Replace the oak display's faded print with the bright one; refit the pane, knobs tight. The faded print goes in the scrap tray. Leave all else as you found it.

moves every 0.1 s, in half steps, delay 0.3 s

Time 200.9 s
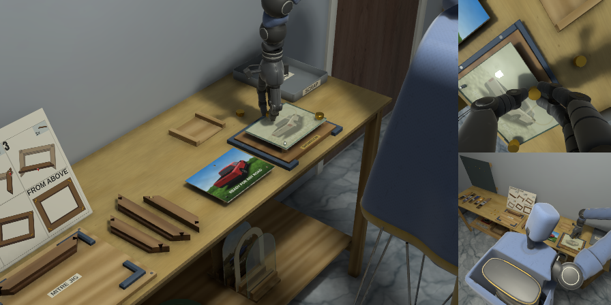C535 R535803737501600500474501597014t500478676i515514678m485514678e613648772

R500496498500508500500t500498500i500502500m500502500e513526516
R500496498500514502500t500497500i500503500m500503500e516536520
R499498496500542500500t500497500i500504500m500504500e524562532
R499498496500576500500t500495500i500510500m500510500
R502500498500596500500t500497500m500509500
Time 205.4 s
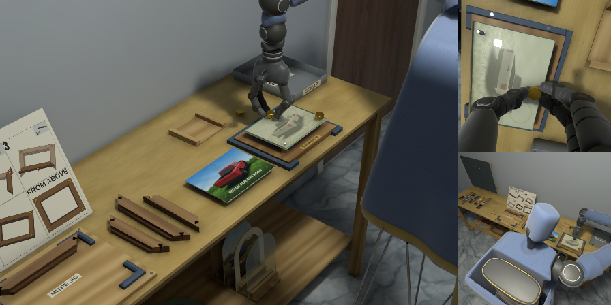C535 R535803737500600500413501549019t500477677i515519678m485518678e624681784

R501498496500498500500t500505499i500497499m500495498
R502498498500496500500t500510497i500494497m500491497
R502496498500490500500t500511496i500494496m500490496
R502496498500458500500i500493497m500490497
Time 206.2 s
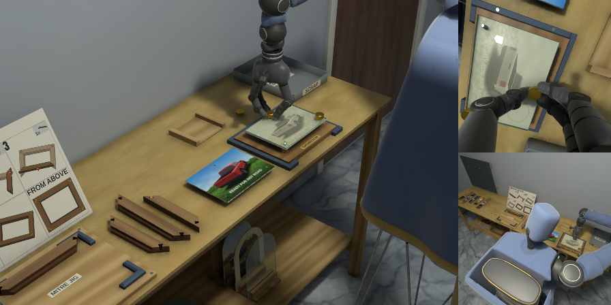C535 R535803737500600500406500535014t500478676i515514678m485515678e624680784

R500496498500400500500t500514495e499480496
R500496498500400500500
R500496498502400500500
R500496500502400500500e497482496
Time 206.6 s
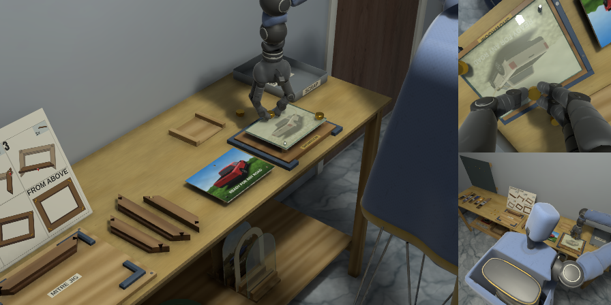C535 R535803737500600500406500466014t500477676i515513678m485514678e623677784

R500496500500402500500
R500496498500406500500e504500501
R500496498500406500500
R498496498500402500500
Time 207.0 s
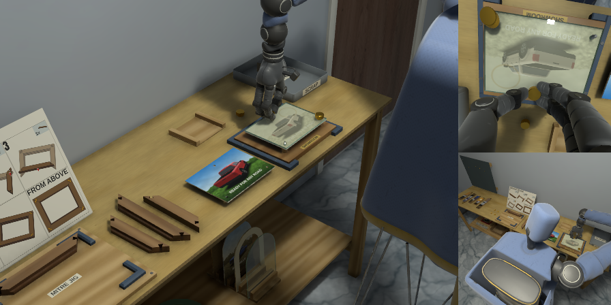C535 R535803737500600500453500412013t500478676i515513678m485514678e623673783

R498496498502402500500e493486495
R498496498502400500500
R498496498500400500500e495480493
R498496498500400500500
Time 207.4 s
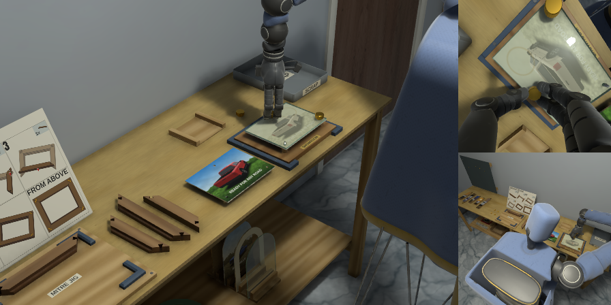C535 R535803737499600499520499402013t500478676i515513678m485514678e623671782

R497496496500400500500
R499496496500400500500e493480493
R499496496500400500500
R499496496502400502500
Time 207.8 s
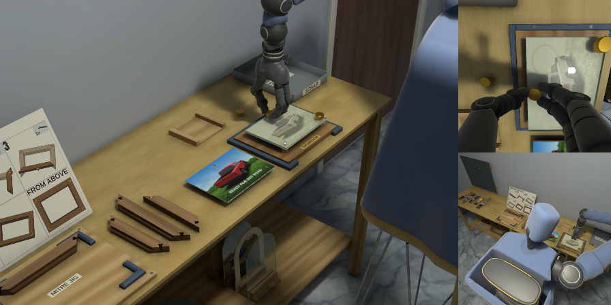C535 R535803737500600499580500440013t500478676i515514678m485515678e621667781

R499494496500400502500e492478489
R499494496500398500500
R499496496500398500500
R500496498500400500500e492480491
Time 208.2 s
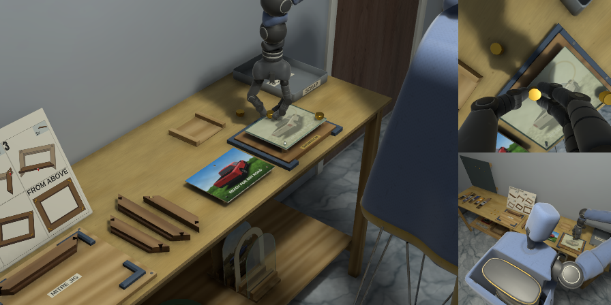C535 R535803737500600499600500508013t500478676i515514678m485515678e620663779

R500494498500400500500
R500496498500400500500
R499496496500400500500e490480488
R500494498500400500500
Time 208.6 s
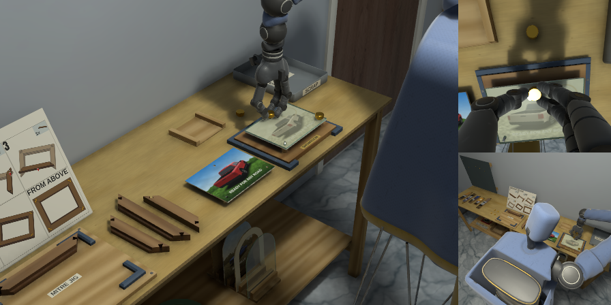C535 R535803737500600499568500573013t500478676i515513678m485515678e617657777

R500494498500404500500
R500496498500436500500
hold
R500496498500496500500
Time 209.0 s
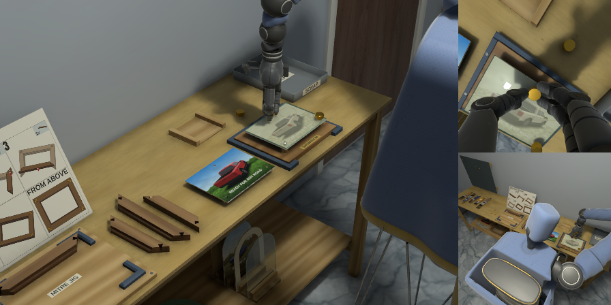C535 R535803737501600500503500600013t500478676i515513678m485515678e615652774

hold
Rt500511496i500493497m500490496
Rt500504499i500497499m500496499
R500496498500504500500t500499500i500501500m500501500e508514509
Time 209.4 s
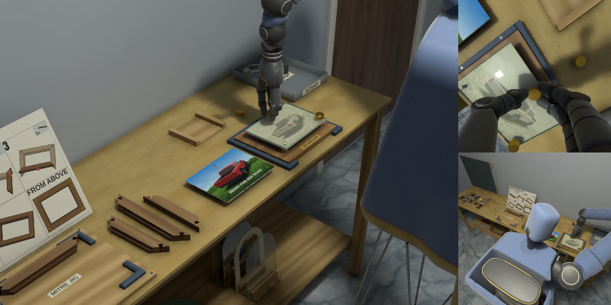C535 R535803737501600500474501597013t500478676i515513678m485515678e614651773

R500496498500508502500t500498500i500502500m500502500e510516510
R502496498500512502500t500497500i500503500m500503500e505516507
R502496498502542500500t500497500i500504500m500504500
R502498498500576500500t500494500i500511500m500510500
R499498496500596500500t500497500m500508500
R502498498500600500500t500501500e511530514
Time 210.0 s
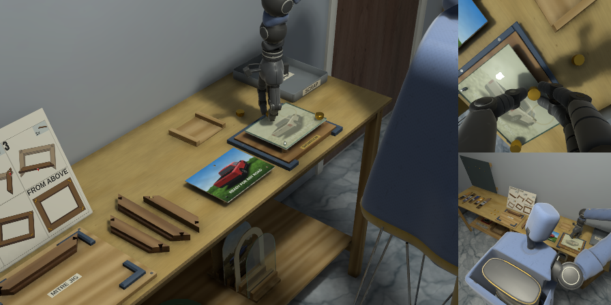C535 R535802737500600500478500598018t500475677i515515678m485516679e615652774

R499498496500600500500
R502498498500600500500t500502500e508526511
R501498496500600500500
R502496498500600500500
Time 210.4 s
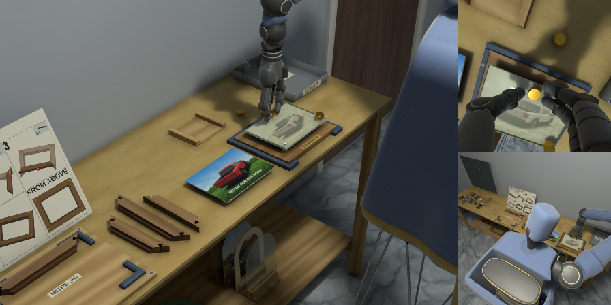C535 R535802737500600500532500595031t500471677i515524678m485525679e617657777

R500498498500600500500i500499500e510524510
R500498498502600500500
R499496496502600500500
R501498496500600500500e510526510
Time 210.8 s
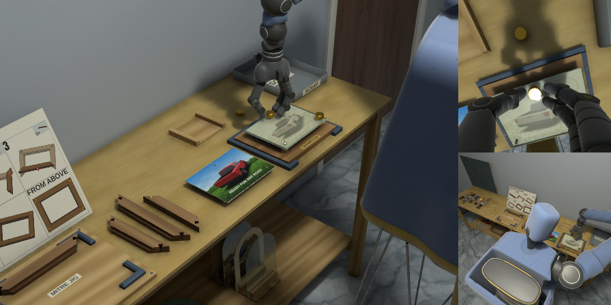C535 R535802737500600499591500541030t500473677i515526678m485526679e620663779

R502498498500602500500
R500498498500600500500
R499498496500600502500e507524507
R500498498502600500500
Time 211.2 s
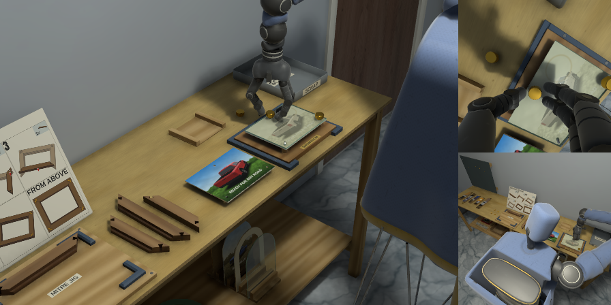C535 R535802737500600499595500470030t500473677i515525678m485526679e621667781

R500496498500600500500
R499498496500600500500e505524507
R502498498500600500500
R499496496500600500500e505516505
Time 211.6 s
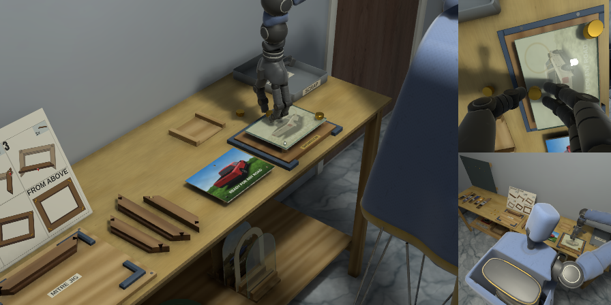C535 R535802737500600500551500414030t500473677i515525678m485526679e622671782

R502498498500600500500
R501498496500600500500
R502498498500600500500e503522504
R500496498502600500500
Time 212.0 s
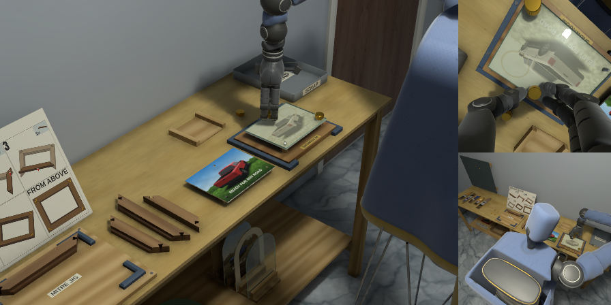C535 R535802737500600500481500402030t500473677i515525678m485526679e624675783

R500496498502600500500e505518505
R499498496500600500500
R500498498500600500500e503518504
R502498498500600500500
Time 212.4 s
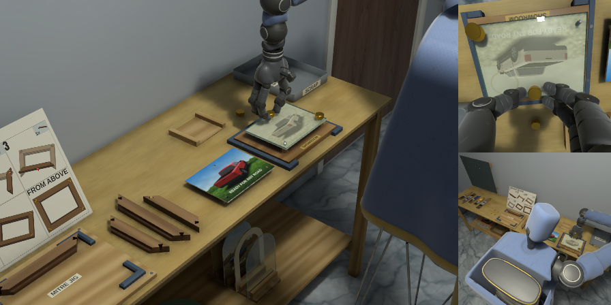C535 R535802737500600500420500439030t500473677i515525678m485526679e624679784

R499498496500600502500e505520503
R501498496500592502500
R502496498500558500500
R500496498500524500500
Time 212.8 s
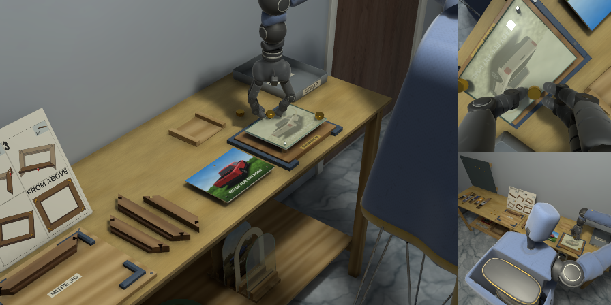C535 R535802737500600500400500508030t500473677i515525678m485526679e624682785

hold
hold
R502498498500498500500t500505500i500497501m500495500e500488498
R502498498500496500500i500496501m500494500e495478495
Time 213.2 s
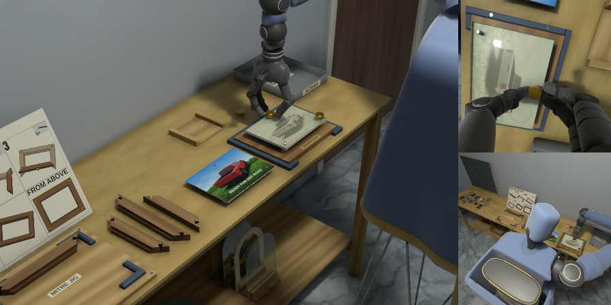C535 R535802737500600500414500551030t500473677i515525678m485526679e625685785

Rt500505500i500495500m500494500e495476495
R500496498500498500500t500500499i500494500m500494500
R500496498500498500500i500494500m500494500e500490498
Ri500494500m500494500
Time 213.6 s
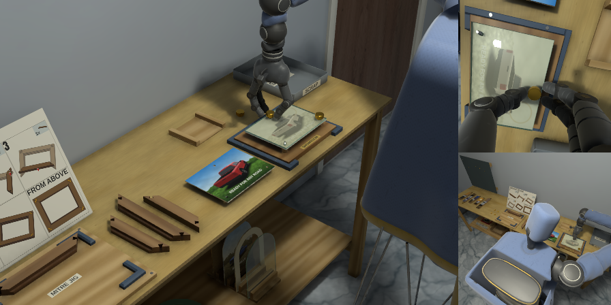C535 R535803737500600500413500550024t500476677i515523679m485523679e625682785

R500496498502498500500i500494499m500493499
R500498498500496500500t500499500i500494499m500499499
Rt500502500i500498499m500497499
R501498496500498500500t500508498i500495498m500493497
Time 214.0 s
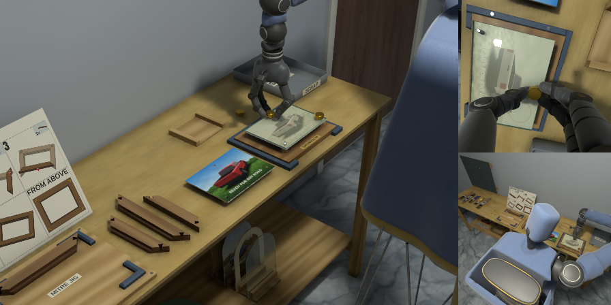C535 R535802737500600500413500548019t500475676i515517679m485517679e624679784

Rt500511497i500493497m500491497
R501496496500490500500
R502496498500458500500t500510496i500491496m500490496
R502496498500422500500t500511496m500489496e497486496
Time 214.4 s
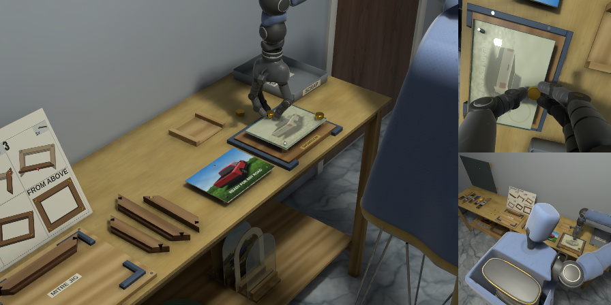C535 R535802737500600500412500547017t500475676i515514678m485515678e624679784

R499496496500404500500t500509497i500492497m500491497
R499496496500400500500t500510496i500491496m500490496
R500496498500400500500t500513495i500489496m500489496e497486496
R502496498502400500500
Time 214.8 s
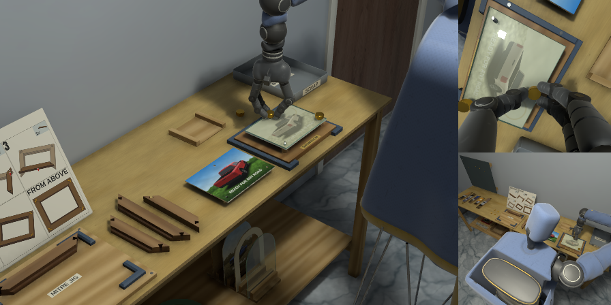C535 R535803737500600500404500528014t500477676i515514678m485514678e624678784

R502496498502400500500e497484496
R500496498500402500500i500490496
R500496498500406500500
R500496498500406500500
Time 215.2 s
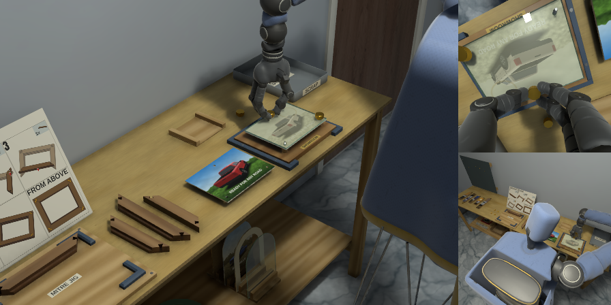C535 R535803737500600500414500450014t500477676i515514678m485513678e623674783

R500496498500402500500
R500496498502400500500
R500496498502400500500
R500496498500400500500e497484494
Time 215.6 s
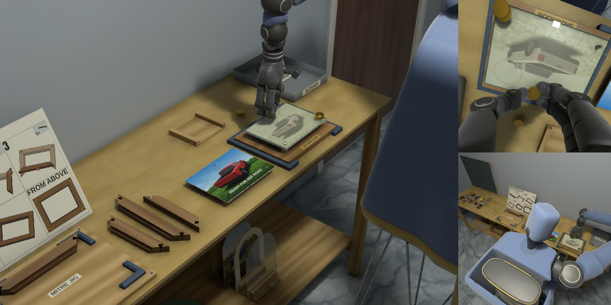C535 R535803737499600500466500406014t500477676i515514678m485513678e623672782

R500496498500400500500
R500496498502400500500
R498496498502400500500e493480493
R498496498500400500500
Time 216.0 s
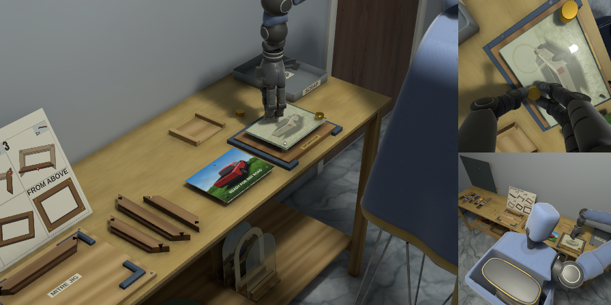C535 R535803737500600499537500407014t500478676i515514678m485513678e622669781

R498496498500400500500e492478491
R500496498500400500500
R500496498502400500500
R498496498500400500500e492480491
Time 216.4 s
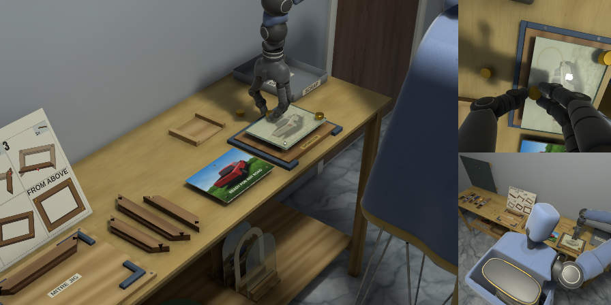C535 R535802737500600499590500456014t500478676i515514678m485514678e620664780

R498496498500400500500
R500496498500400500500e492476489
R498496498500400502500
R498496498500398500500
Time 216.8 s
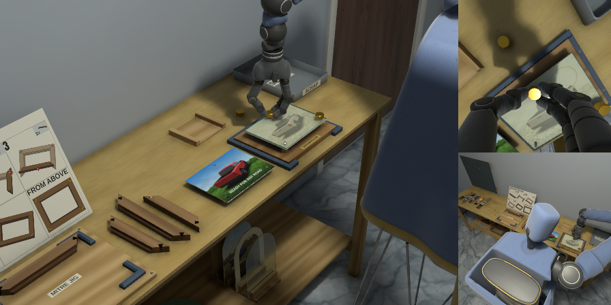C535 R535803737501600499596500527014t500478676i515514678m485514678e618659778

R498494498500400500500e490476488
R498496498500400500500
R498496498500400502500
R500494498500404500500e490478488
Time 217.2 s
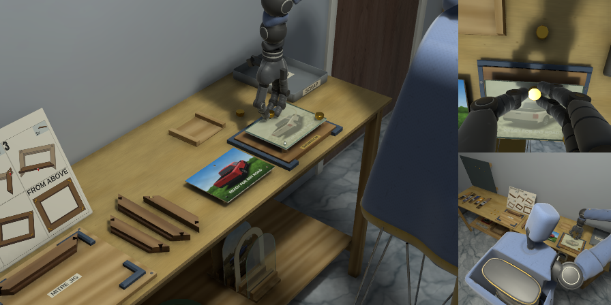C535 R535803737500600499562500579014t500478676i515514678m485514678e616654775

R500496498500436500500
R498496498500474500500
hold
hold
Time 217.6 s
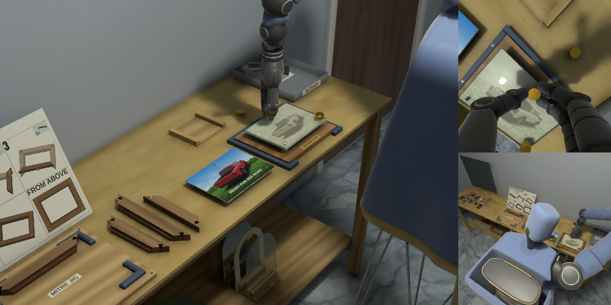C535 R535802737501600500486500599014t500478676i515514678m485514678e614649772

R499496496500504500500t500510496i500492497m500492497e505512507
R499496496500506500500t500504499i500497499m500497499e510522512
R499496496500508500500t500499500i500501500m500501500e513528516
R499496496500516500500t500498500i500502500m500502500e516538522
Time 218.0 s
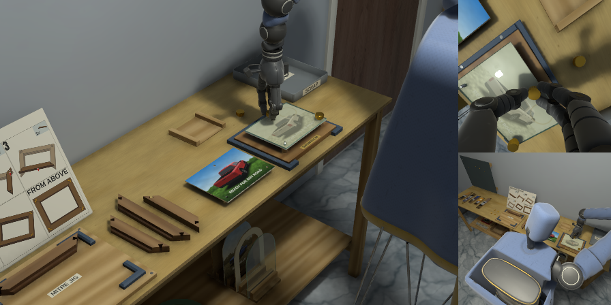C535 R535802737501600500474500597014t500477676i515514678m485513678e613648772

R499496496500546502500t500497500i500503500m500503500e526562532
R500498498500580502500t500496500i500504500m500503500
R502498498500598500500t500495500i500509500m500510499
R499496496500600500500t500498500
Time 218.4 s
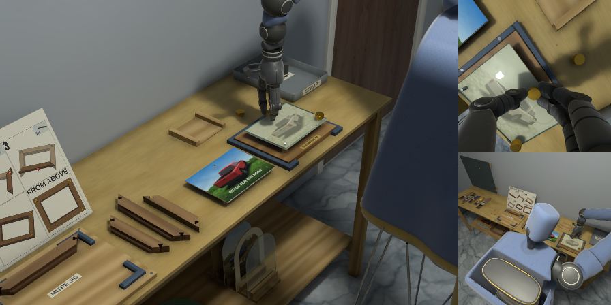C535 R535802737501600500478500598017t500476676i515515678m485515679e615653774

R499498496500600500500t500501500i500506500m500507499
R502500498500600500500m500502500e508528511
R502498498500600500500
R502498498500600500500
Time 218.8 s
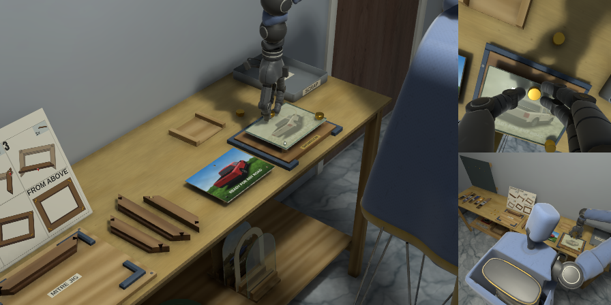C535 R535802737500600499542500591030t500471676i515523678m485524678e619662779

R502498498500600500500e507522507
R500496498500600500500
R499496496502600500500
R501498496502600500500
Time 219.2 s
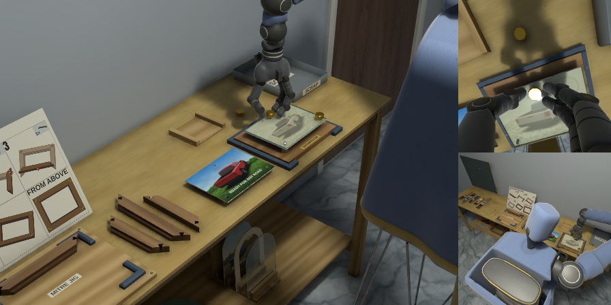C535 R535802737500600499592500539030t500473676i515525678m485526678e622667781

R499498496500596500500e505522507
R502498498500594500500e502504502
R500496498500594500500e500502500
R500496498500598500500
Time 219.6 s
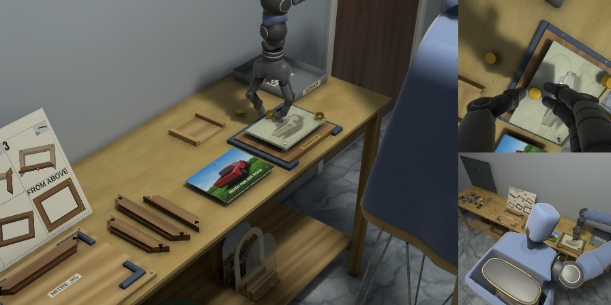C535 R535802737500600500597500477030t500473676i515525678m485526678e623672782

R500498498500600500500e507518507
R502500498500600500500
R499498496500600500500
R501498496500600500500e505520505
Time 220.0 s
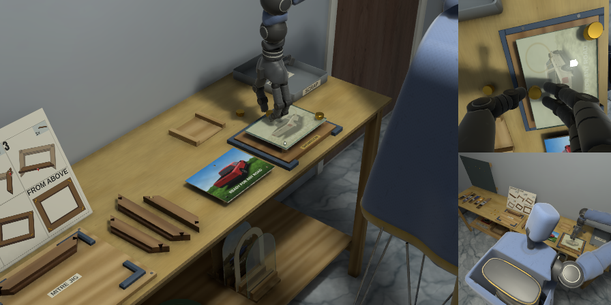C535 R535802737500600500553500415030t500473676i515525678m485526678e623673783

R500496498502600500500
R500496498502600500500
R499498496500600500500e505522505
R502498498500600500500
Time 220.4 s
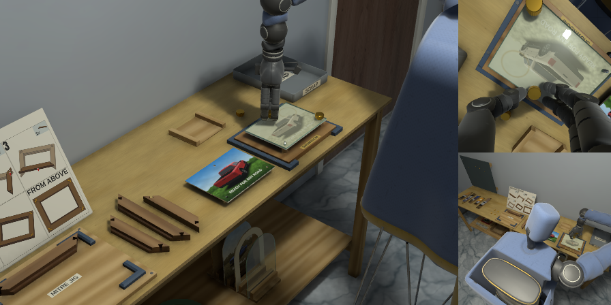C535 R535802737500600499482499402030t500473676i515525678m485526678e624677784

R500496498500600502500e502516502
R502498498500600502500
R501498496500600500500
R502498498500588500500e505516503
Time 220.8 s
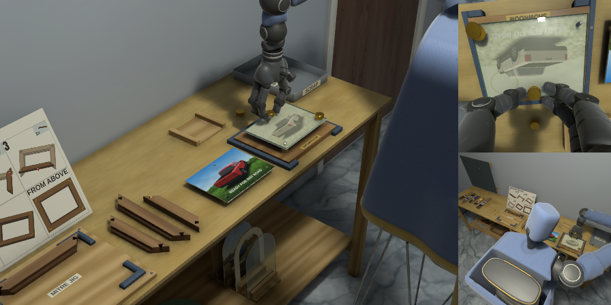C535 R535802737500600500421500438030t500473676i515525678m485526678e624680784

R500498498500552500500
hold
hold
Rt500501500i500498500m500498500e498494498
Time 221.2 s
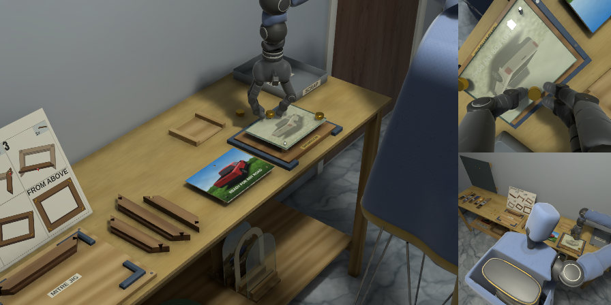C535 R535802737500600500400500503030t500473676i515525678m485526678e625684785

R500496498500498500500t500504500i500495500m500495500e500484498
R500496498500496500500m500495500e495480495
Rt500504500i500495500m500495500e497484496
R500496498502498500500t500499500i500495500m500495500
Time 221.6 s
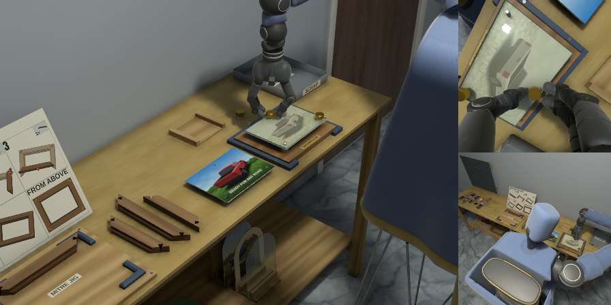C535 R535802737500600500401500511030t500473676i515525678m485525678e625683785

R500496498500498500500i500495500m500495500
R499498496500496500500i500495500m500495500
Ri500495500m500495500
Ri500495500m500495500
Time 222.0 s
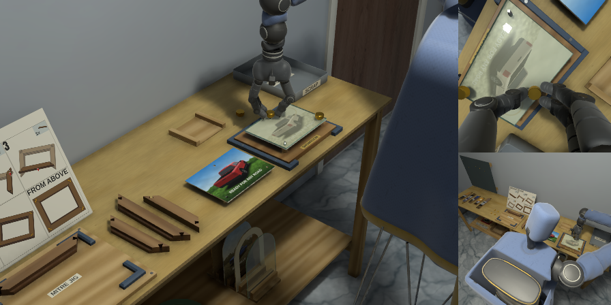C535 R535802737500600500400500509021t500476676i515519678m485520678e624679784

R502498498500498500500i500499499m500499499
Rt500506499i500496498m500496498
R502498498500490500500t500511496i500492496m500492496
R502496498500458500500t500514495i500489495m500489495
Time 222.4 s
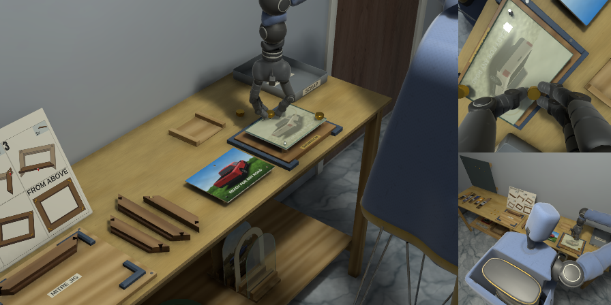C535 R535802737500600500400500507018t500474676i515515679m485515679e624679784

R502496498500422500500e497488496
R500496498500404500500i500489496m500489496
R500494498502400500500e495482495
R500496498502400500500
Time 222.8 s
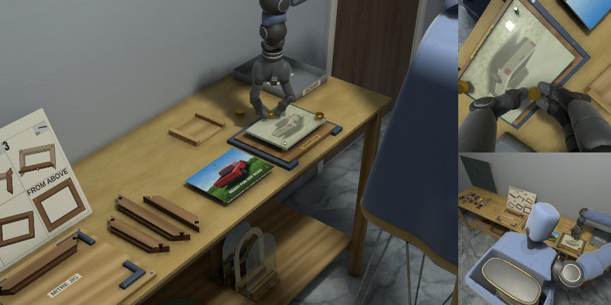C535 R535802737500600500400500494014t500477676i515514677m485514678e624679784

R500496498500400500500e499480496
R500494500500400500500
R500496500500404500500
R500496498500406500500
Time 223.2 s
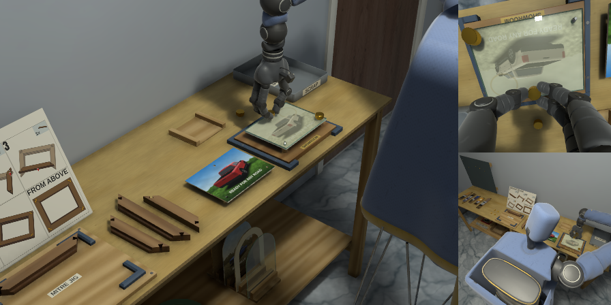C535 R535802737500600500428500430014t500477676i515513677m485514677e623675783

R500496498500406500500
R500496498502402500500
R498494498502400500500
R498494498500400500500
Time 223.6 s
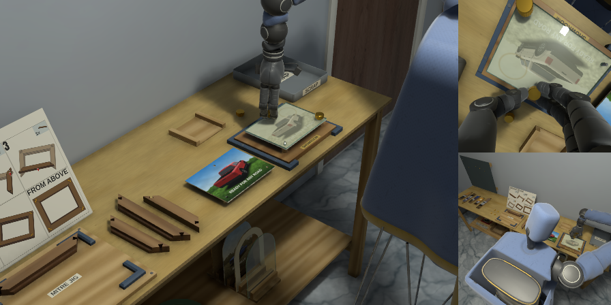C535 R535802737500600500490499400014t500477676i515513678m485514678e623672782

R498496498500400500500e495486495
R498496498500400500500
R498494498500400500500e495478493
R498494498500400502500
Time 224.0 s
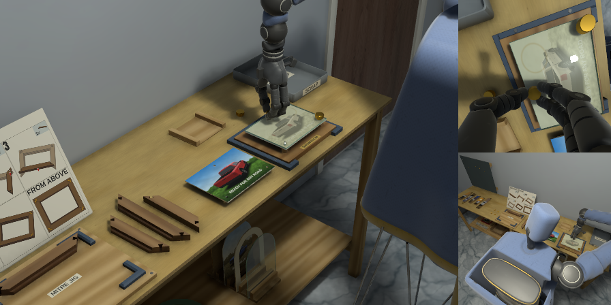C535 R535802737500600499558499419014t500477676i515513678m485514678e622669782

R498494498500400502500e494476491
R498496498500400500500
R497494496502400500500
R497494496500400502500
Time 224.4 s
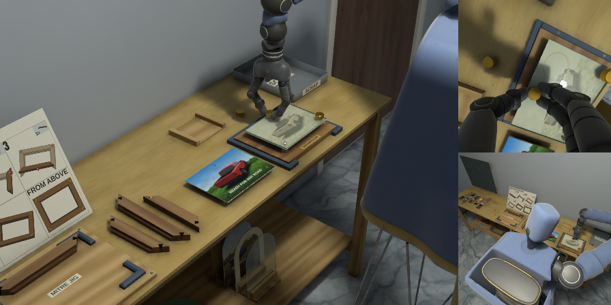C535 R535802737500600499595499469014t500478676i515513678m485514678e621665780

R499496496500400500500e492480491
R500496498500400500500
R499496496500400500500e490476488
R499496496500400500500
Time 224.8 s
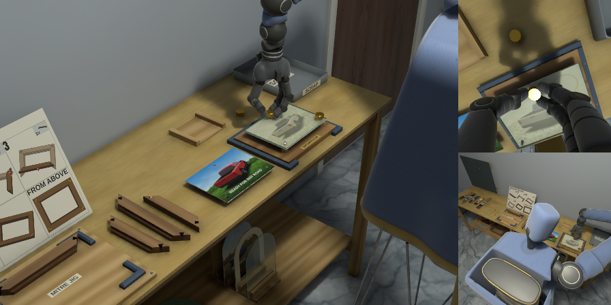C535 R535802737501600500592500540013t500478676i515513678m485514678e619660778

R499496496500398500500
R500496498500400500500e492478489
R500496498500412500500
R500492498500448500500e502498500
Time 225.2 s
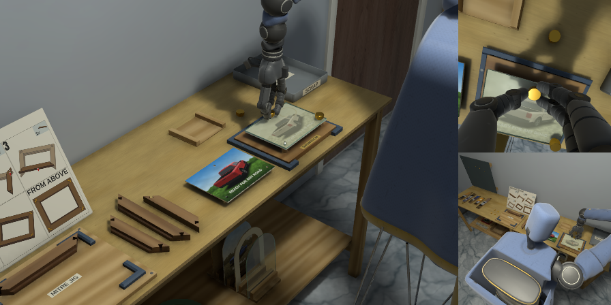C535 R535802737501600500533500594013t500478676i515513678m485514678e616654775

R501488496e512514510
R502488498e515520514
R502488498e512518512
R500492498e508514509
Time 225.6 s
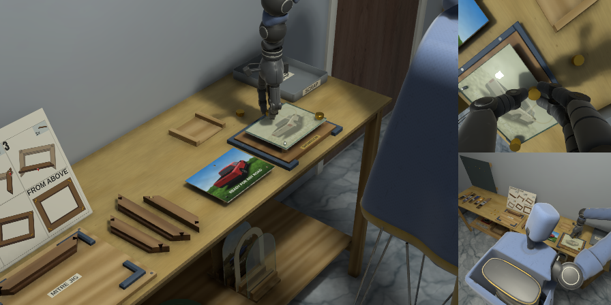C535 R535802737500600500475500597013t500478676i515513677m485514678e615651773

hold
hold
hold
R500482500500524500500
